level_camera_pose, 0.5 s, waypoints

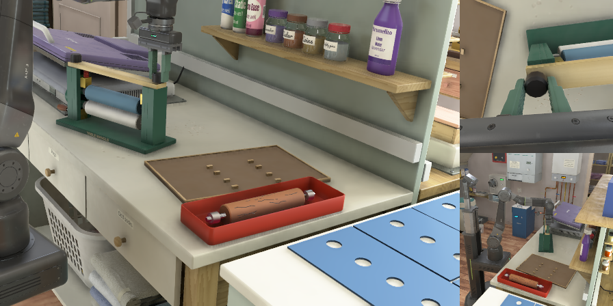R -159 369 1520, 0 100 0, -81 0 59, 31. Camera 570, 3 35 94, 100 -7 0
R460592630500600500419500559031

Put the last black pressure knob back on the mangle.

R461593629500600500518500598000
